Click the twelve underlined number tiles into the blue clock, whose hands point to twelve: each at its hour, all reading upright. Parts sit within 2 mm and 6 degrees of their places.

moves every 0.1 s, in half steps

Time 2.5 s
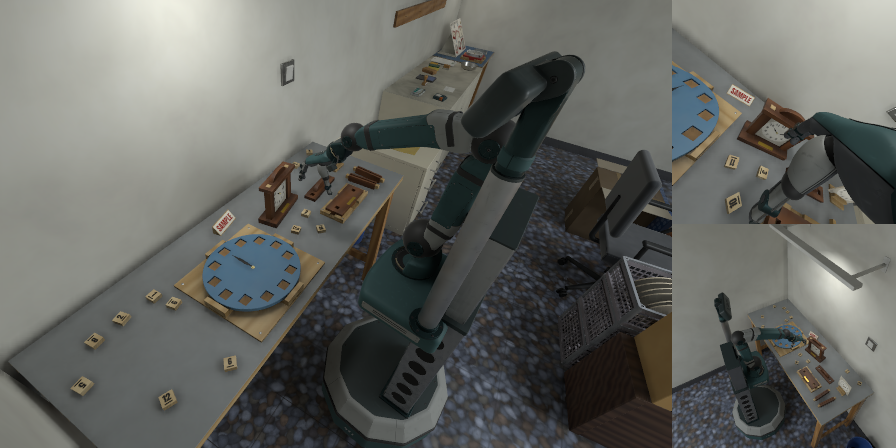C543 R490659463500600500419500558096t515488623i521606624m504606625e584578401

hold
R500496500
R500484500e500484500
R500470500e499468501
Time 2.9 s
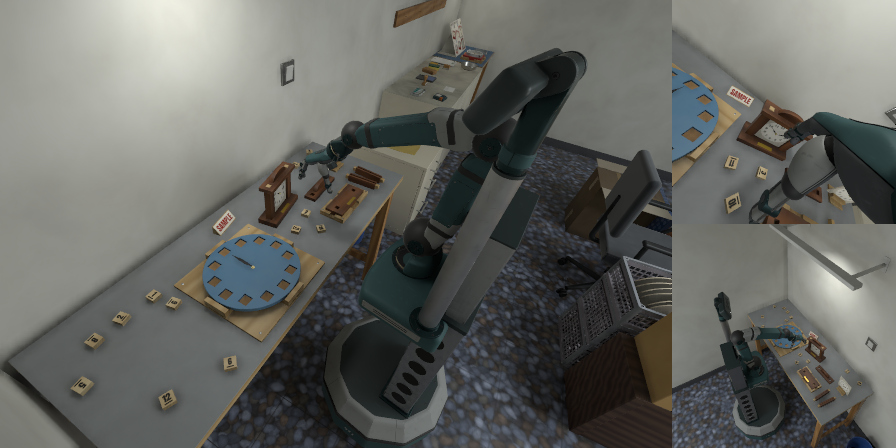C543 R490656463500600500419500558096t515488623i521606624m504606625e584577401

R500458500e500458500
R500450500e501458499
R500450500e501458499
R500454500e501460499
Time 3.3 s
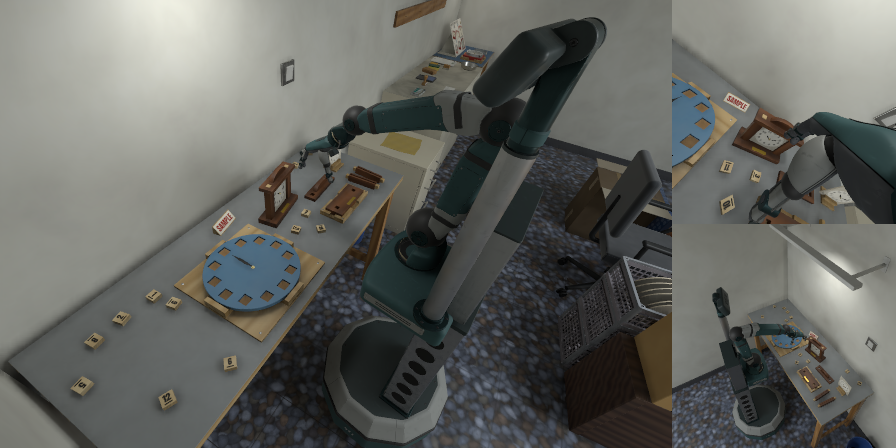C543 R490646463500600500419500558096t515488623i521606624m504606625e585567401

R500458500e500460500
R500462500e500460500
R501462501e500460500
R501460501e500460500
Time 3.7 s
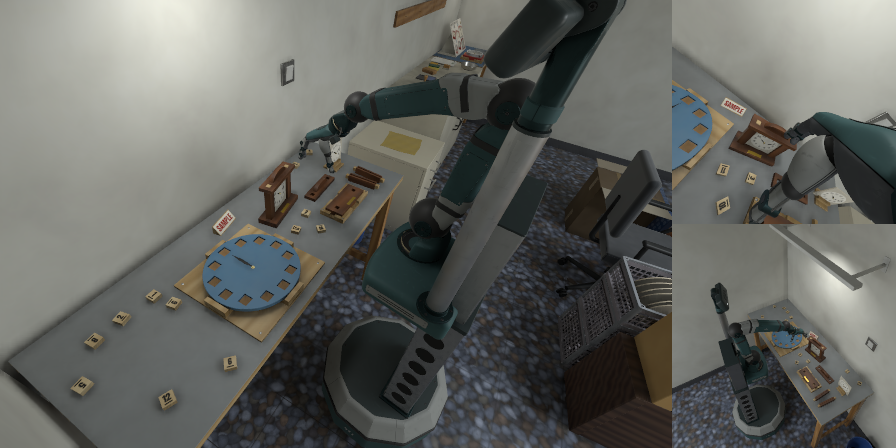C543 R490637463500600500419500558096t515488623i521606624m504606625e585559400

R500460500e500460500
R500462500e500460500
R500468500e497460503
R500482500e496466504
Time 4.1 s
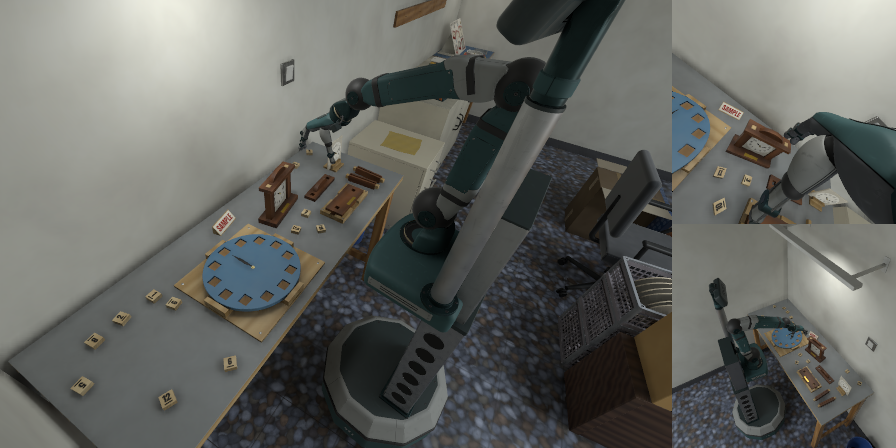C543 R490629463500600500419500558096t515488623i521606624m504606625e585550401

hold
hold
R500498500
hold
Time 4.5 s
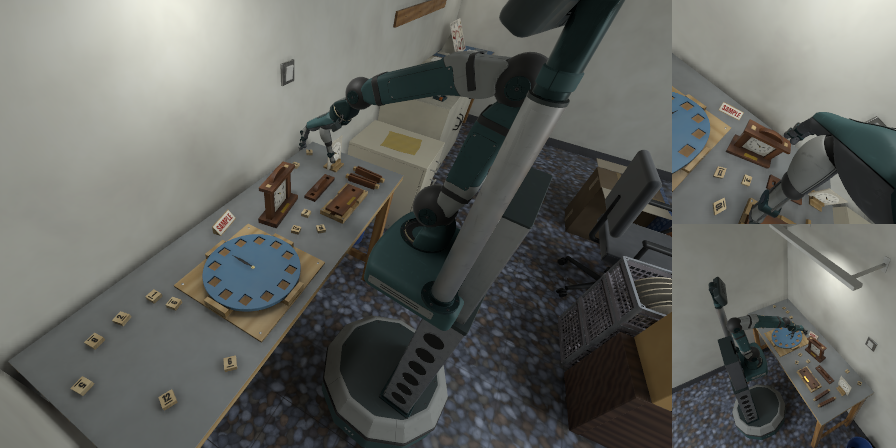C543 R490629463500600500419500558096t515488623i521606624m504606625e584548401

hold
Ri501510496m500497500
Ri502507497
Ri503507497m500498500
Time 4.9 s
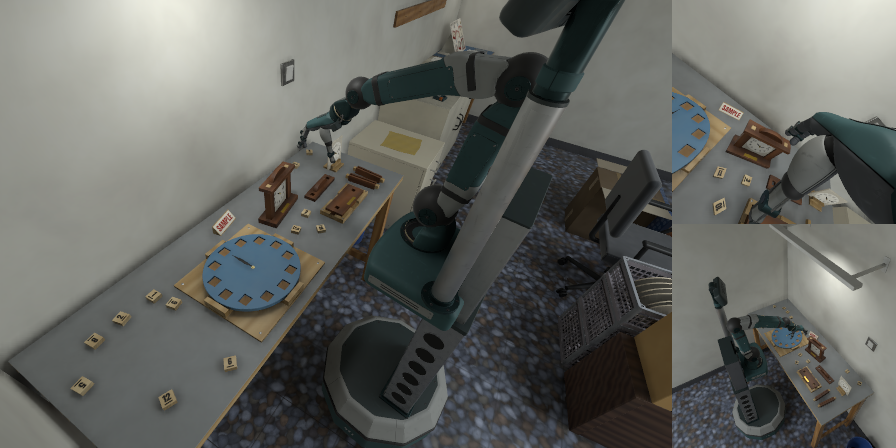C543 R490629463500600500419500558096t515488623i523611622m504604625e584548401

Ri502507496
hold
Ri501507496
Ri501507496
Ri501507496
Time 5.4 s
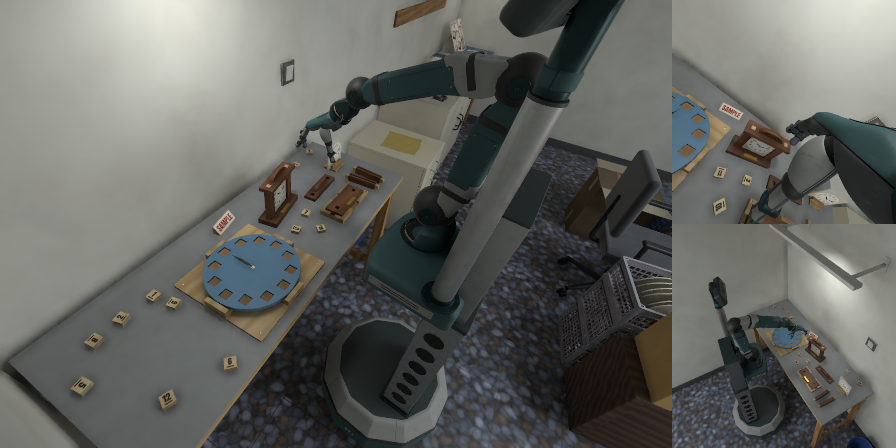C543 R490629463500600500419500558096t515488623i524616619m504604625e584548401

Ri500507496
Ri500507496
Ri500507496
Ri501507495
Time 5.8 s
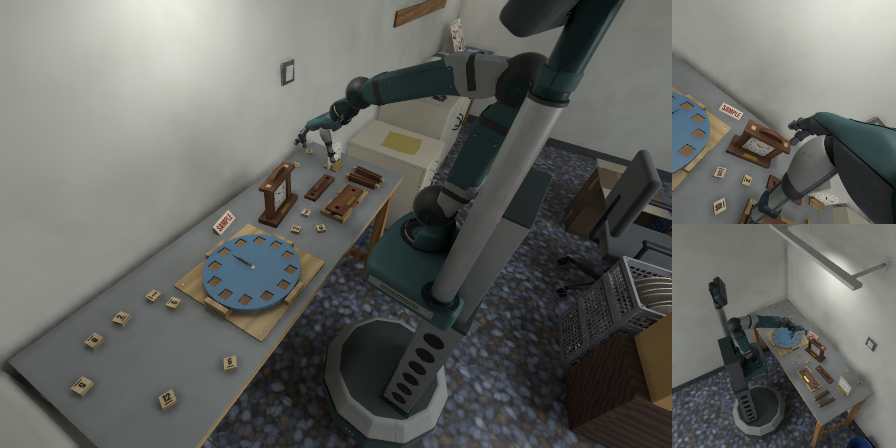C543 R490629463500600500419500558096t515488623i524624615m504604625e584548401

Ri501506495
R506496506496502496500i501506495
R512490516492506488500i501506495
R523480533481512474500i501506495
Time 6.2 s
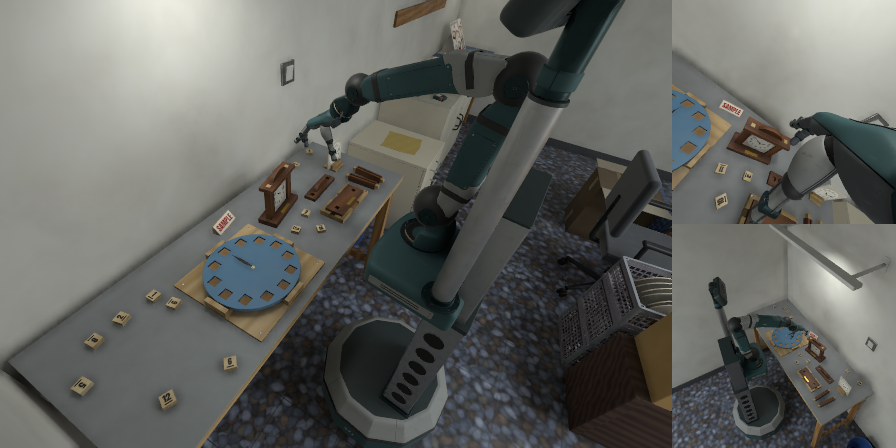C543 R492628464504600496420505560096t515488623i525628612m504604625e583548402

R530474549468516458500i500506495
R521492551460514450500i500506495
R507520545457508449500i500506495
R498568532466504461500i501506494
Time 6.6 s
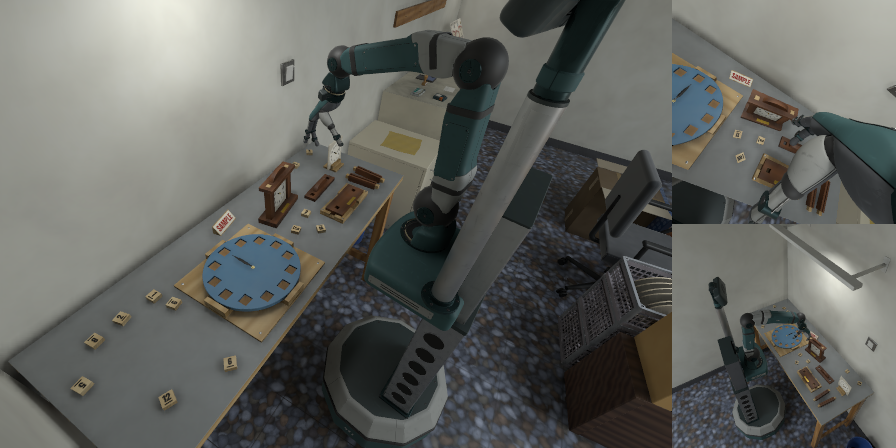C543 R497627472534588468435547560096t515488623i525633608m504604625e564547416

R494614517478502474500i501506494
R497642506489500488500i501506494
R500648500
R501626499i501505494
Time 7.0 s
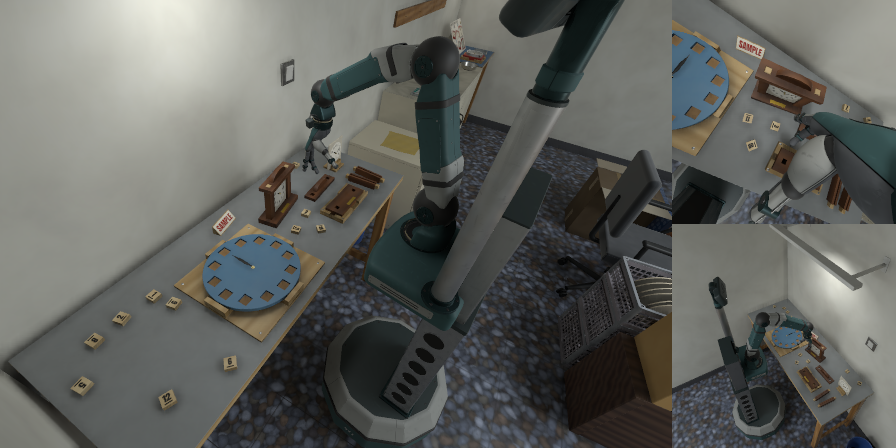C543 R496655474545579458442561554096t515488623i526639602m504604625e549552431

R501596499i500505494
R500560500i500504495
R500528500i500505494
R501510499
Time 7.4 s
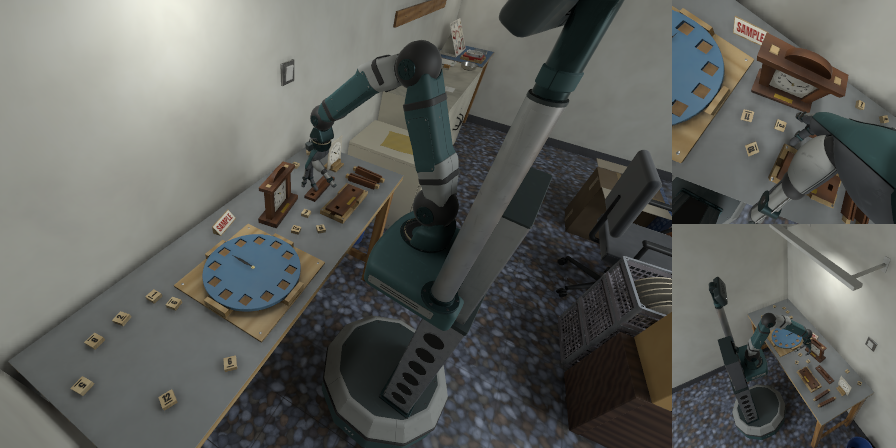C543 R497670474544580459442560554096t515488623i526642599m504604625e544555436

Ri500502497
hold
hold
Ri501503497
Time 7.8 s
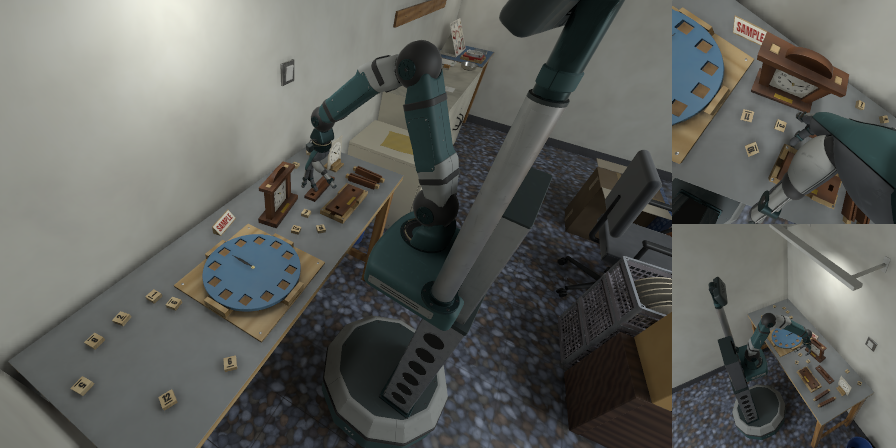C543 R497670474544580459441560554096t515488623i526642599m504604625e544555436

hold
Ri501502498
Ri500498502
hold
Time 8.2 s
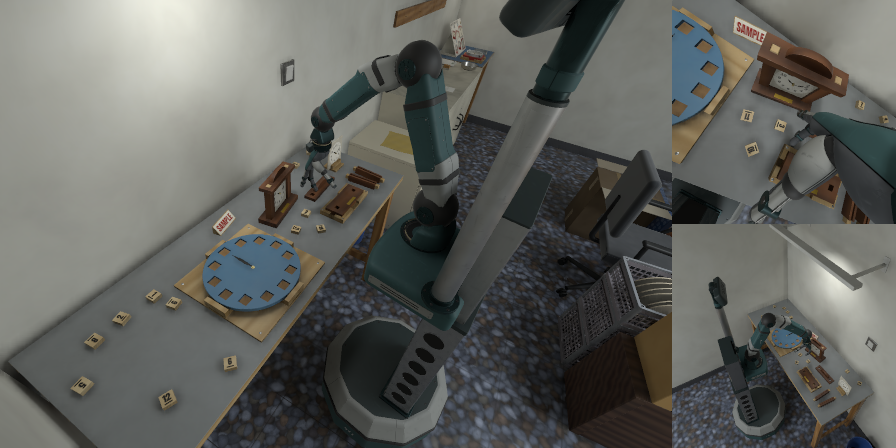C543 R497670474544580459441560554096t515488623i527644597m504604625e544555436

R503500500500496500500i500501499
R506500500500488500500i500504495
R516500502500468500500i500504495
R525500503500450500500i500501498
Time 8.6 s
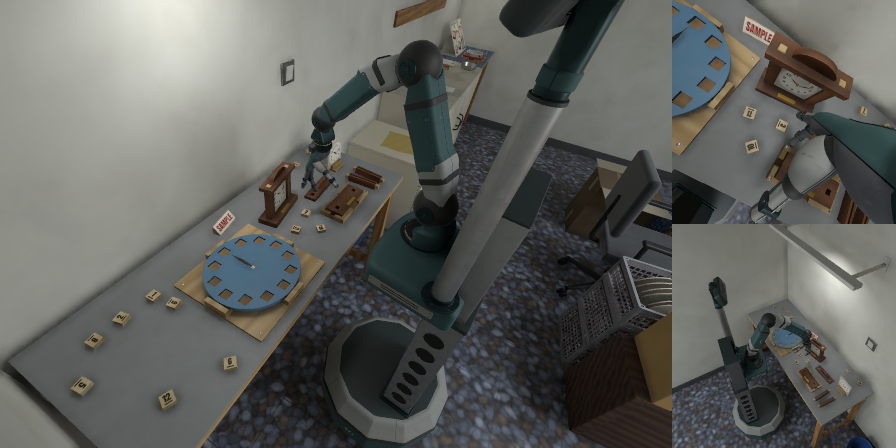C543 R499670474549580465435560547096t515488623i527643598m504604625e544555435

R528498506500436500500i500501498
R528500506500428500500
R525500509500424500500i500503496
R520500512499422499500
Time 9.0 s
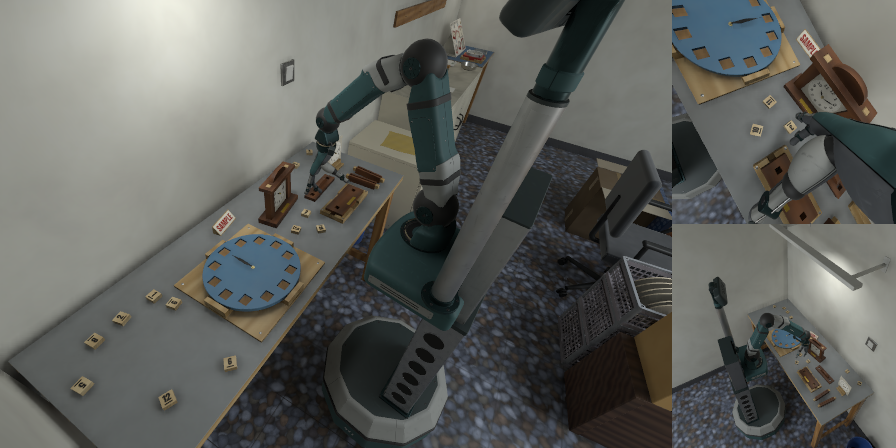C543 R505670477560580495420560508096t515488623i526642599m504604625e546554434

R514500512499422499500
R508500512500420500500
R501500510500418500500
R496500507500418500500
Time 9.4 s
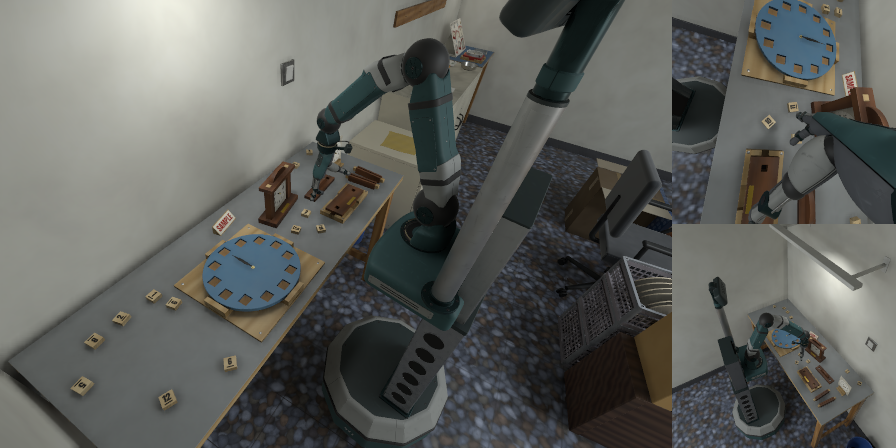C543 R507670481552580530431560460096t515488623i526643598m504604625e547553434

R490506504500418500500
R486516500500418500500
R483546497500424500500
R482576492500432500500
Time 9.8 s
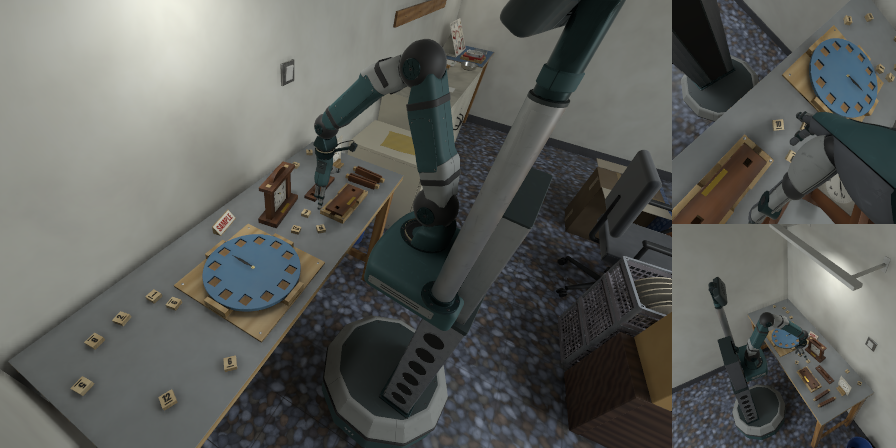C543 R503675482526580555466560428096t515488623i526643598m504604625e544554434

R486590494500454500500
R493588496500476500500
R499562499500490500500
R501534499
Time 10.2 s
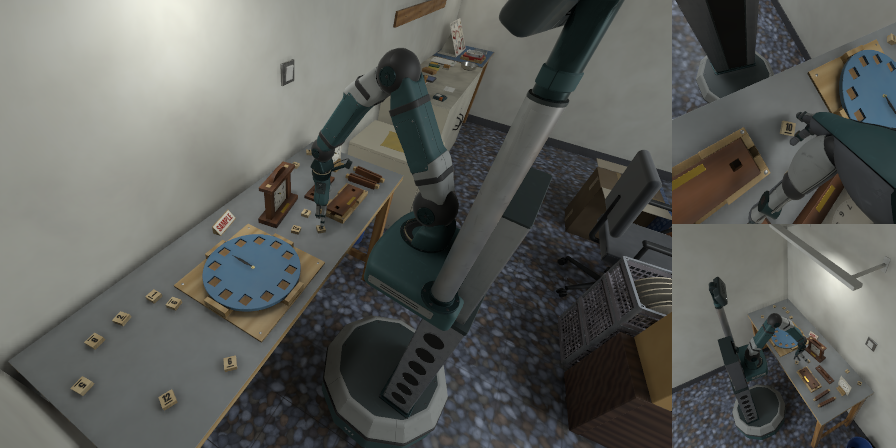C543 R500692481513580559484560422096t515488623i526643598m504604625e534561441

R501512499
hold
R500500500
R500500500
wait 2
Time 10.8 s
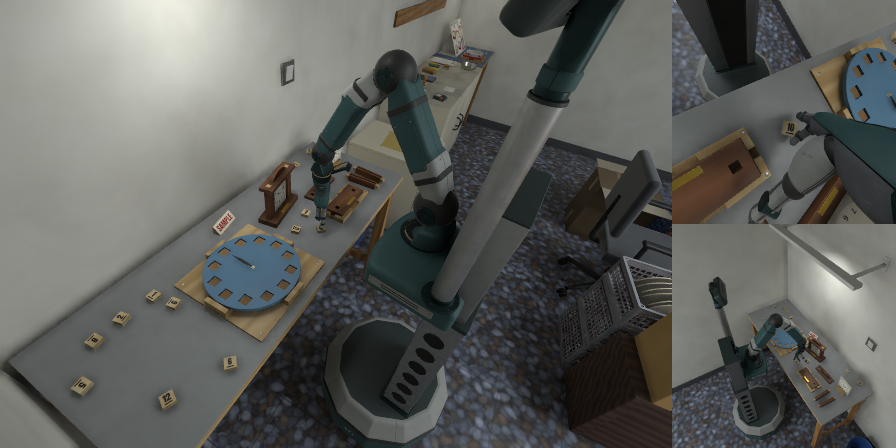C543 R500694481512580559484560422096t515488623i526643598m504604625e533562442

R501500501
R503504506
R504516507
R504526504
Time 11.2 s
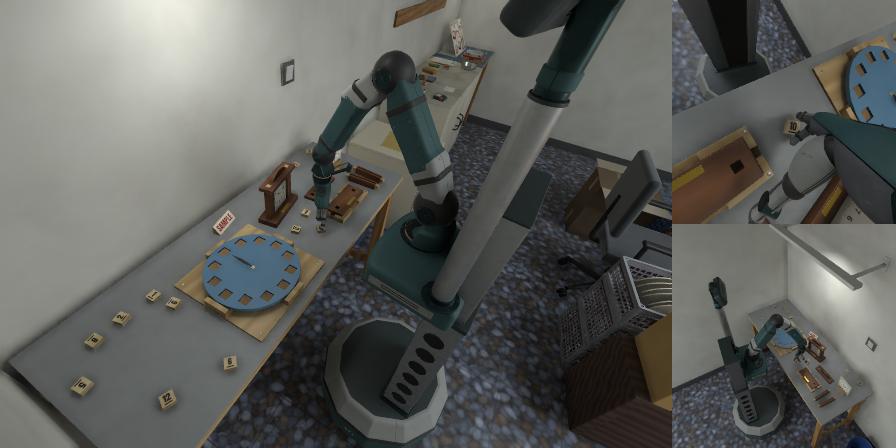C543 R501697482512580559484560422096t515488623i526643598m504604625e533563443

R501528501
R503522500500502500500
R509512497500516500500
R517502495500534500500
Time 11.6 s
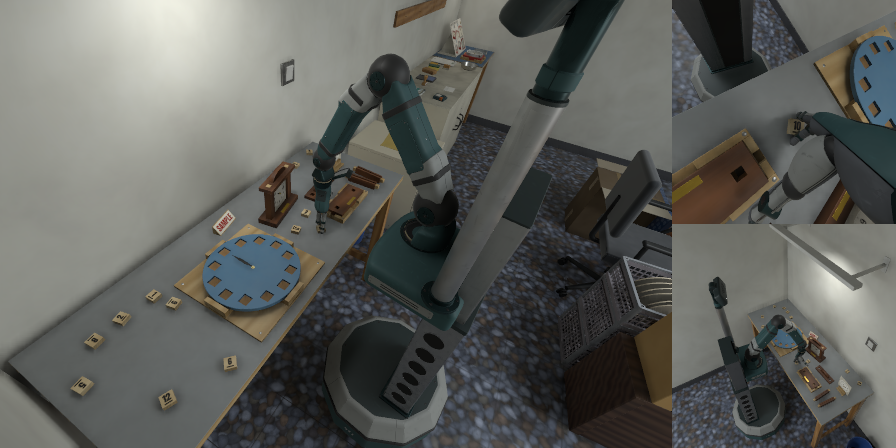C543 R503700482518580557477560423096t515488623i526643598m504604625e530565445

R527498488500556500500
R533498482500576500500
R532500475500586500500
R530500468500588500500
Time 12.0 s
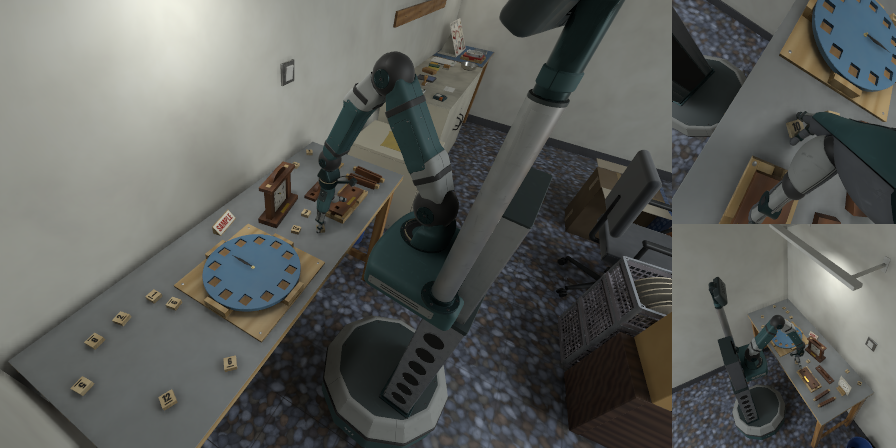C543 R510700476546580539439560449096t515488623i526643598m504604625e533564445

R526500464500588500500
R519500462500586500500
R511500459500584500500
R504500458500584500500
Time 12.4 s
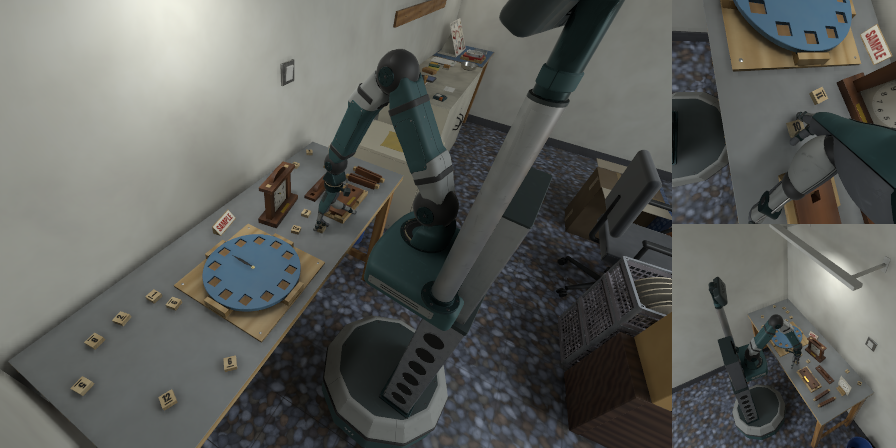C543 R514700466560580503420560497096t515488623i526643598m504604625e535562444

R497500459500582500500
R492500460500580500500
R487500463500580500500
R481500466500580500500
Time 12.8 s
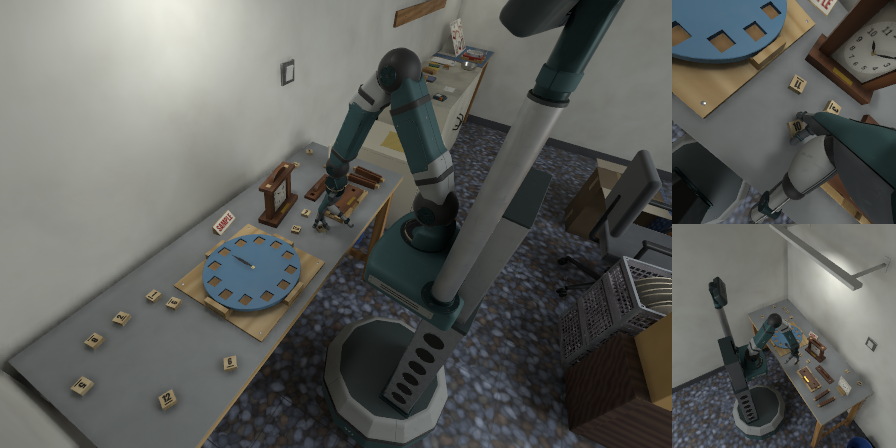C543 R512700456550580467433560544096t515488623i526643598m504604625e535561441

R475500471500578500500
R472500474500576500500
R468500478500578500500
R466500482500578500500
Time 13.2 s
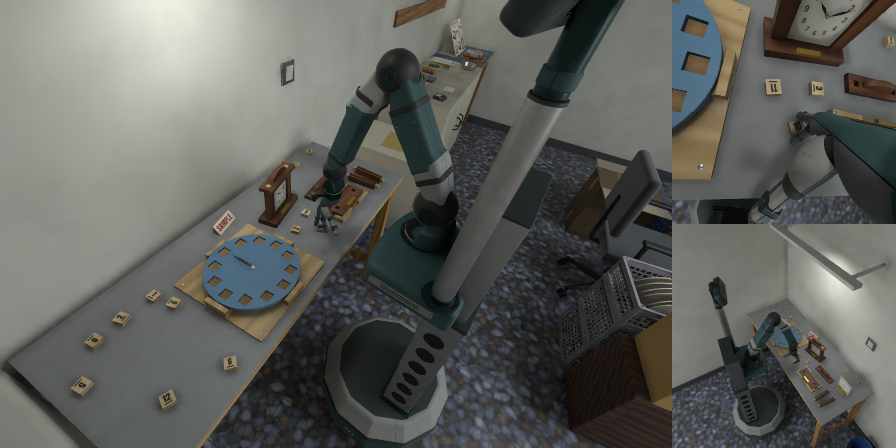C543 R504700450523580445469560574096t515488623i526643598m504604625e534560438

R464500488500578500500
R461500493500578500500
R462500500500578500500
R462500506500578500500
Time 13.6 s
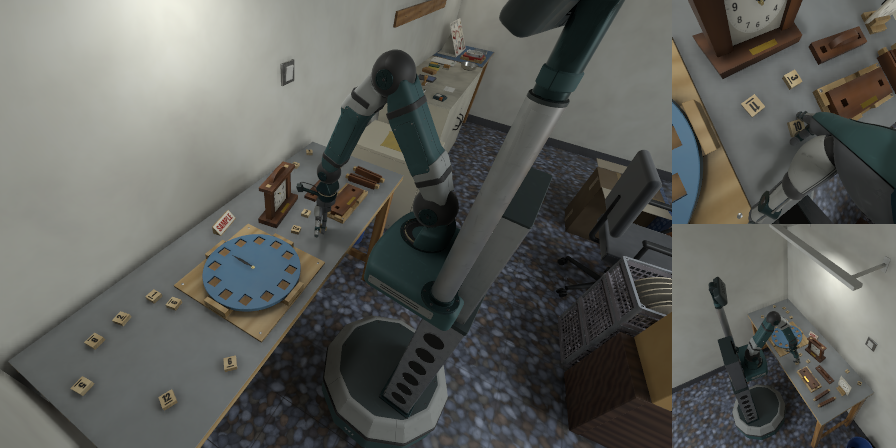C543 R494700449488580441516560578096t515488623i526643598m504604625e531561437

R464500509500572500500
R471500511500564500500
R481500509500544500500
R490500507500522500500
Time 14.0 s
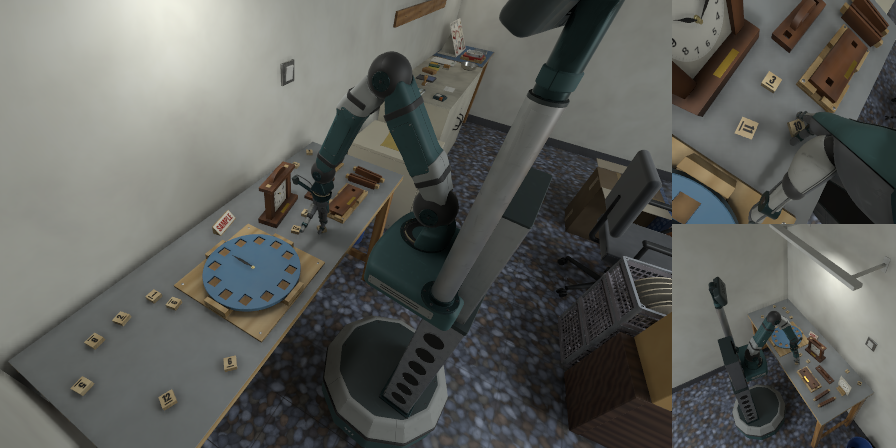C543 R488700452466580450546560566096t515488623i526643597m504604625e529562436

hold
R499500501501502501500
R500500500
R500500500500500500500
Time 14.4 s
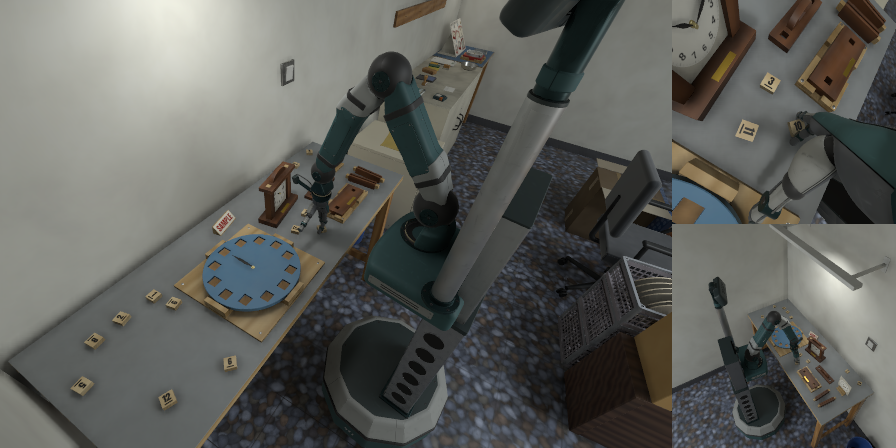C543 R488700452465580451547560565096t515488623i526643597m504604625e529562436

R500498500
R500488500
R500478500
R496472498
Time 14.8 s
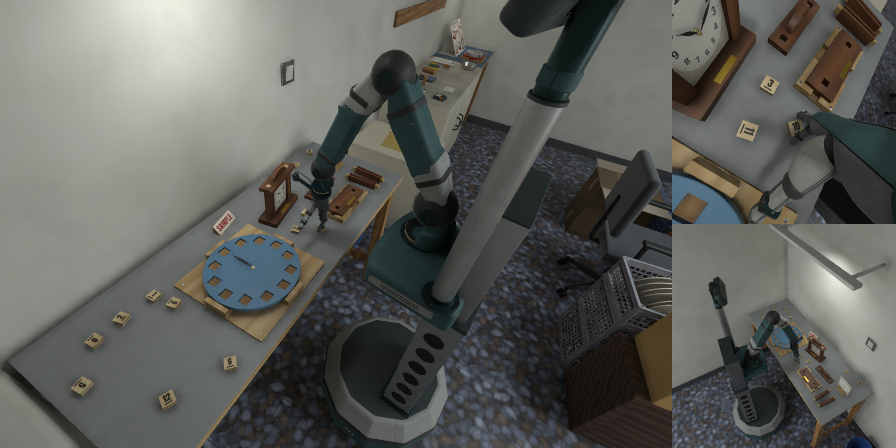C543 R488697452465580451547560565096t515488623i526644597m504604625e531560435

R487472498500502500500
R458482493500506500500
R427494490500510500500
R406502488500514500500
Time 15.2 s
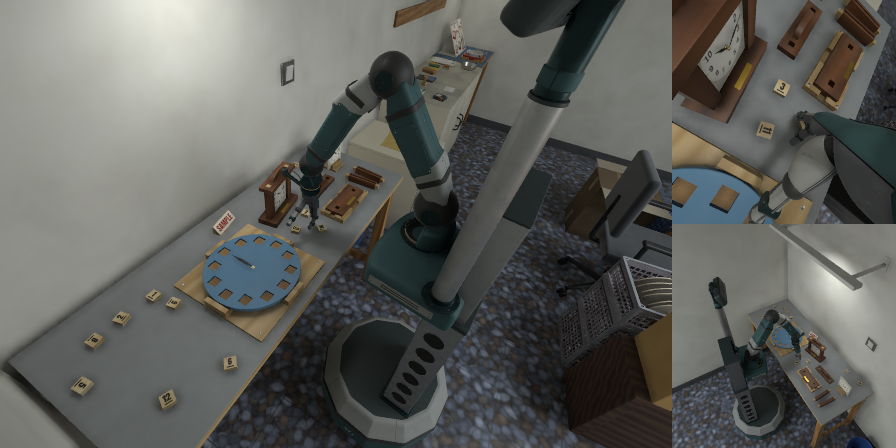C543 R476694450462580453550560562096t515488623i526644597m504604625e529561432

R403500488500516500500i500501499
R430498490500514500500
R462500495500508500500
R484500498
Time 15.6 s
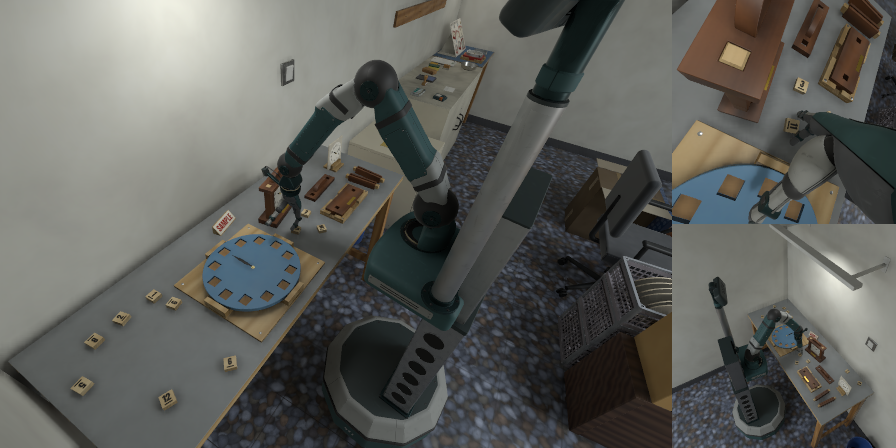C543 R462694449459580456556560558096t515488623i526644596m504604625e522565431

Ri500499500
hold
Ri500498501
Ri500499501
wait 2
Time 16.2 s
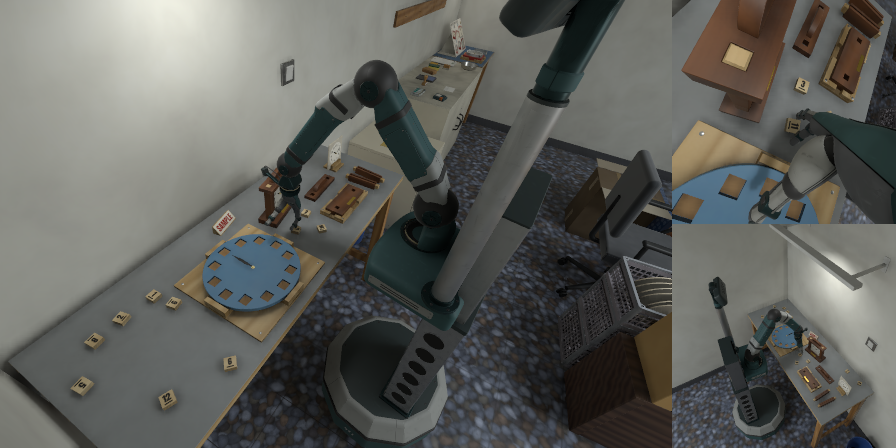C543 R462694449459580456555560558096t515488623i526642598m504604625e521565431

R503502503
R504504504
R504516504
R504526504
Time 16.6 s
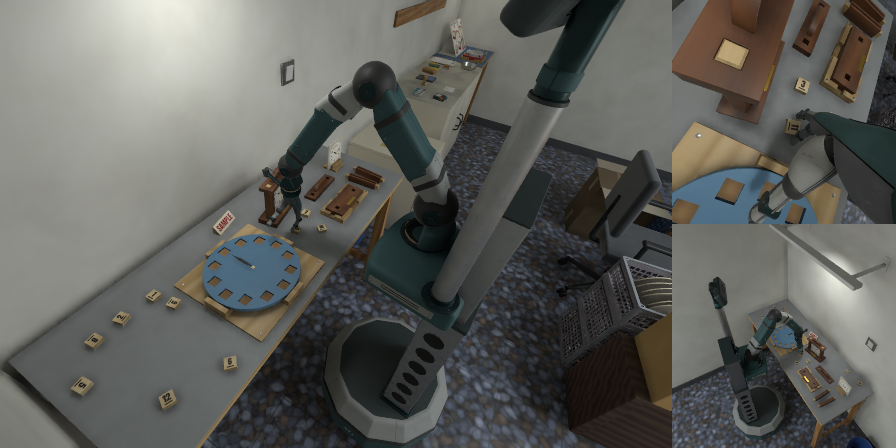C543 R463696450459580456555560558096t515488623i526642598m504604625e521566432

R503528503
R501522501501498501500
R504512496501488501500
R512504492500472500500
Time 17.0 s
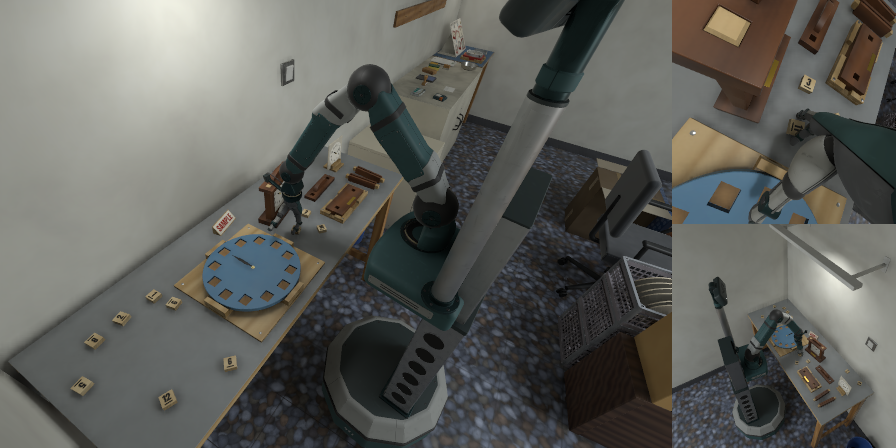C543 R464700449461580454551560561096t515488623i526642598m504604625e518568433

R520500486500450500500
R529498484500434500500
R537498487500424500500
R540500492500422500500
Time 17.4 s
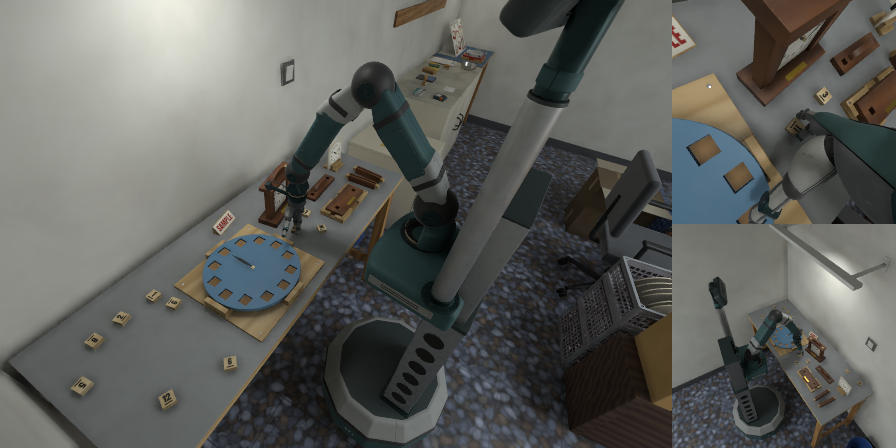C543 R472700446489580441514560579096t515488623i526642598m504604625e520567433

R540500498500422500500
R538500502500420500500
R538500508500420500500
R538500514500422500500
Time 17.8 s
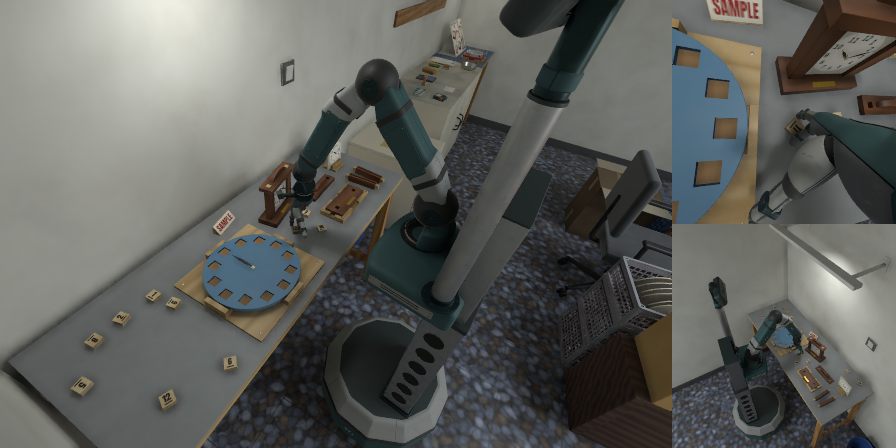C543 R482700447524580445467560573096t515488623i526642598m504603625e523566435

R533500521499424499500
R529500525499424499500
R526500528500422500500
R522500532500422500500m500501500
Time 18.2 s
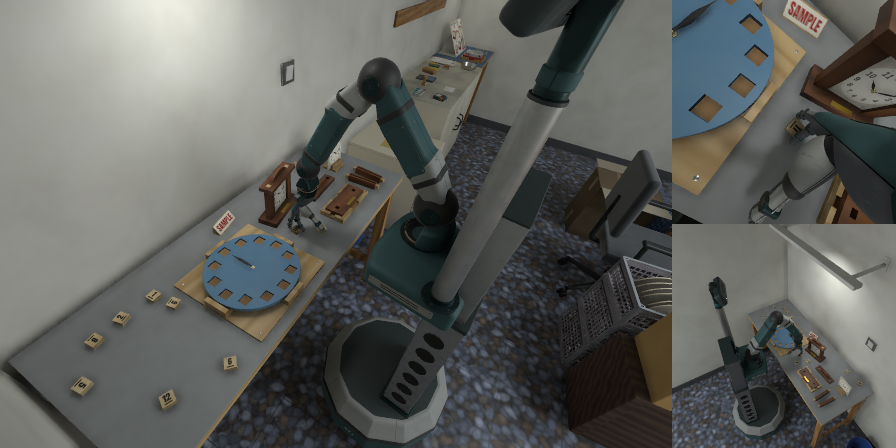C543 R489700453551580468432560542096t515488623i526642598m504603625e524566437

R518500536500422500500
R512500538500420500500
R506500538500420500500
R502500540500422500500
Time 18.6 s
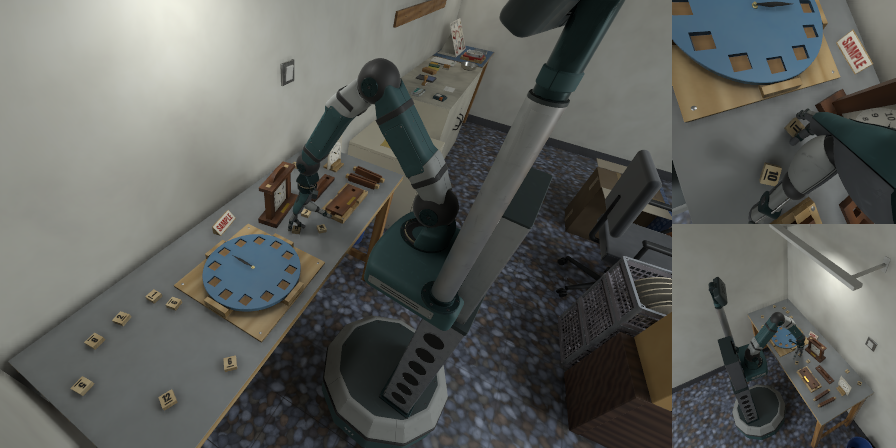C543 R492700463560580503420560497096t515488623i526642598m504604625e524567440

R496500537500428500500
R491500531499436499500
R492502521499456499500
R496502510500478500500
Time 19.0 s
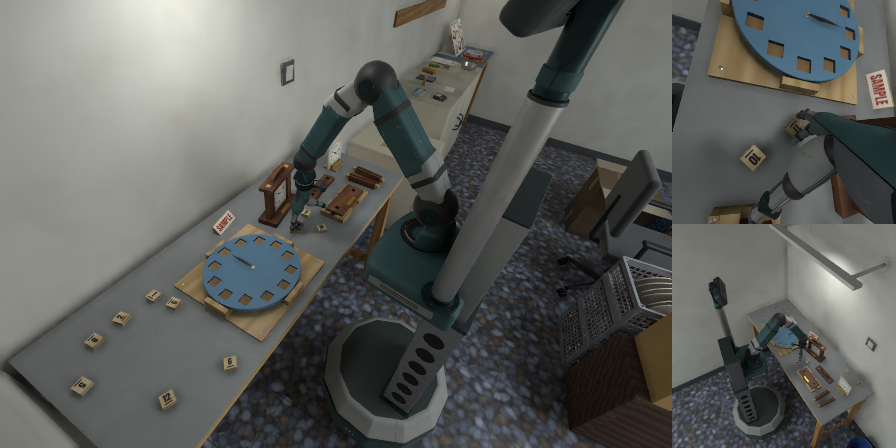C543 R490700470554580526428560465096t515488623i526642598m504603625e523568442

R498500504500492500500
R500500500500498500500m500503499
hold
R500500500m500504499
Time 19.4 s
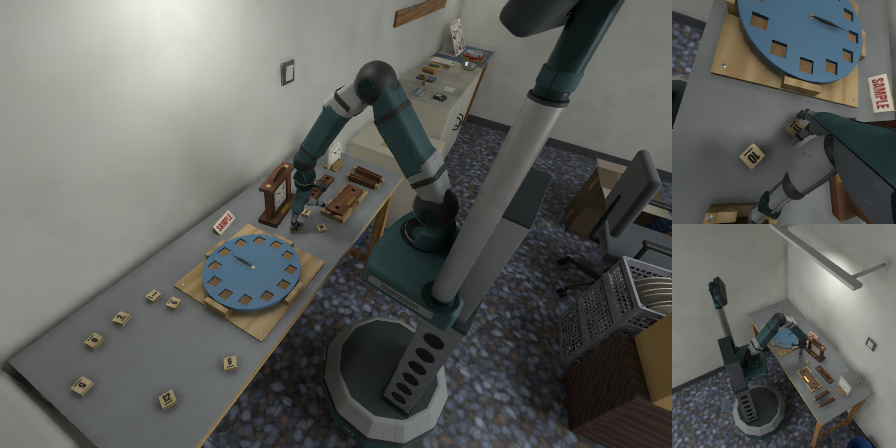C543 R490700470553580528429560464096t515488623i526642598m504604625e523568442

hold
Rm499503500
Ri500499501m499502500
R500498500i500498503m499501501
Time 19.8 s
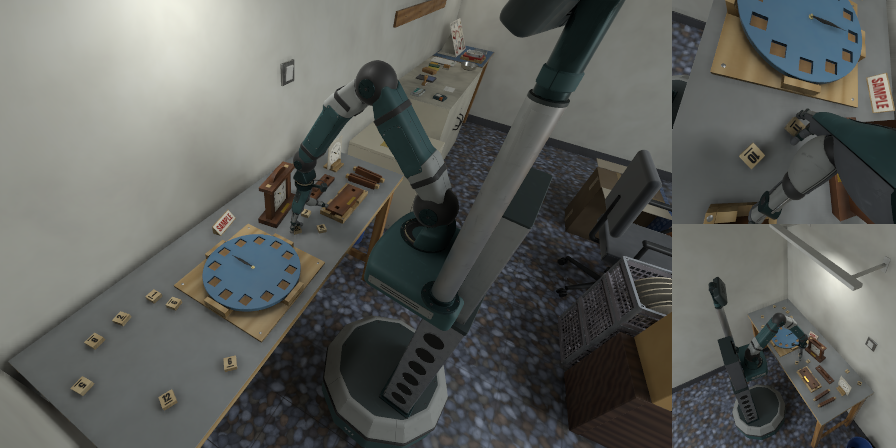C543 R490700470553580527429560464096t515488623i526642598m504605625e523568442

R500488500i500496505m500499501
R501478501i500499502
R503472500500504500500i500501499m501498500
R504474502500512500500i500502497
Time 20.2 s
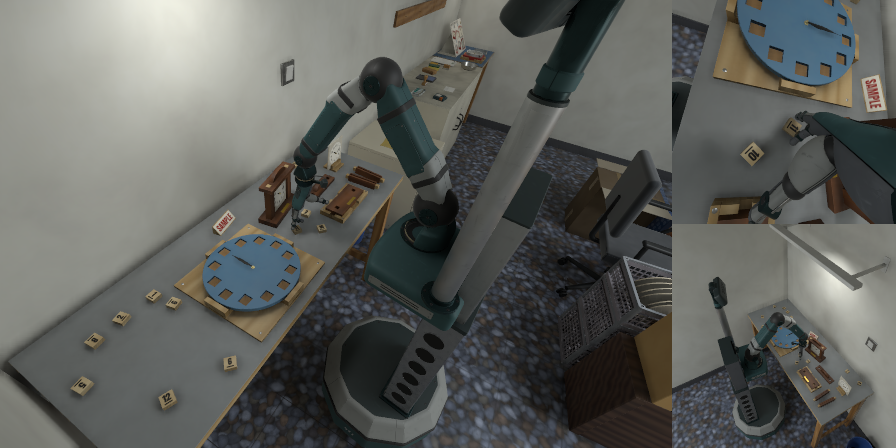C543 R490695470554580526428560465096t515488623i526641600m504604626e525566440

R511484503500534500500
R518494508500558500500i500501498
R520498509500580500500
R518500510500592500500
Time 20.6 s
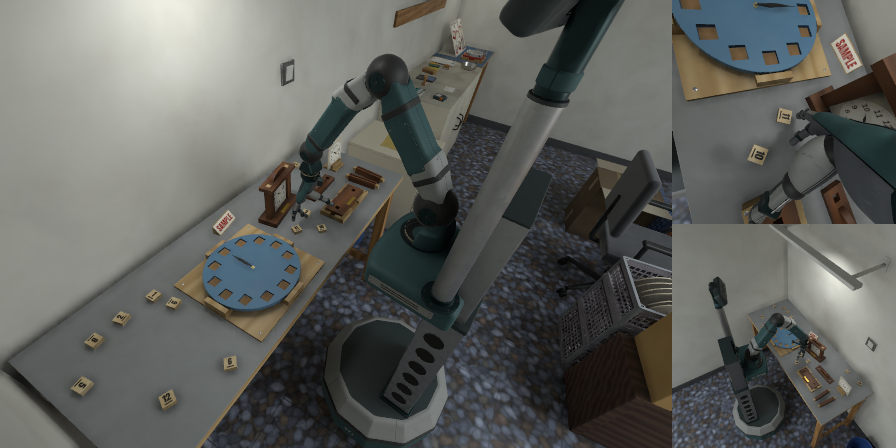C543 R494694470560580497420560504096t515488623i526642598m504604626e529564442

R511500512500594500500
R502500514500592500500
R495500515500586500500
R493502515500574500500
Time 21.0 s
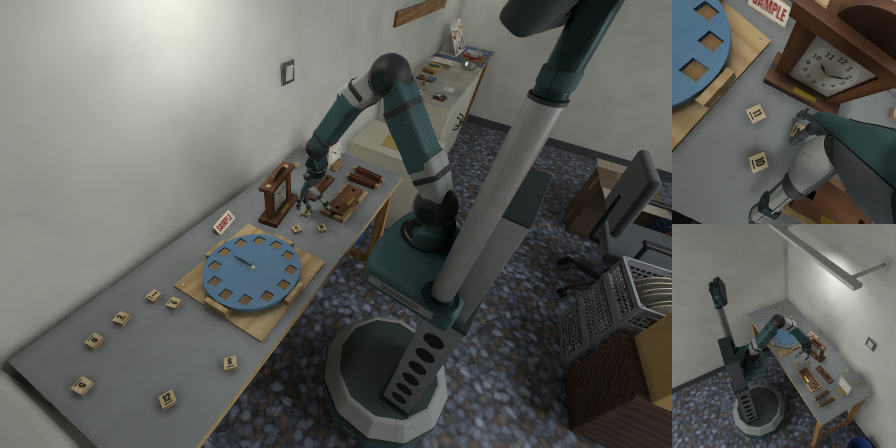C543 R494694472545580460440560553096t515488623i526642598m504604626e531565445

R494500511500548500500
R496500507500524500500
R497500503500510500500
hold
